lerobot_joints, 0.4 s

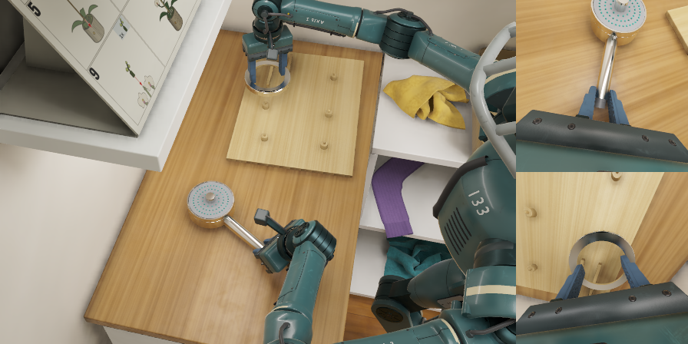R joints 75 40 -62 52 -111 98 -120, 591 -392 90, -1 -1 -100, 79 61 -1, 66. L joints 87 32 -113 117 -141 58 80, 459 45 22, 52 -25 -81, -43 -90 0, 22. Torso joints 395. Base. Camera 283 620 1077, 19 -58 -80, -95 -31 0
{"right_j1.pos": 75.4, "right_j2.pos": 39.5, "right_j3.pos": -61.6, "right_j4.pos": 51.5, "right_j5.pos": -111.0, "right_j6.pos": 97.9, "right_j7.pos": -120.0, "right_grip.pos": 60, "left_j1.pos": 87.2, "left_j2.pos": 31.7, "left_j3.pos": -112.8, "left_j4.pos": 117.0, "left_j5.pos": -141.3, "left_j6.pos": 57.8, "left_j7.pos": 80.1, "left_grip.pos": 20, "t1.pos": 395.4, "forward.pos": 0.0, "left.pos": 0.0, "turn_left.pos": 0.0}

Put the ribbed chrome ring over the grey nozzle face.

{"right_j1.pos": 75.6, "right_j2.pos": 32.4, "right_j3.pos": -64.1, "right_j4.pos": 59.3, "right_j5.pos": -109.9, "right_j6.pos": 99.2, "right_j7.pos": -126.8, "right_grip.pos": 67, "left_j1.pos": 87.1, "left_j2.pos": 31.6, "left_j3.pos": -112.8, "left_j4.pos": 116.9, "left_j5.pos": -141.5, "left_j6.pos": 58.0, "left_j7.pos": 80.3, "left_grip.pos": 0, "t1.pos": 395.6, "forward.pos": -0.2, "left.pos": 0.0, "turn_left.pos": 0.0}
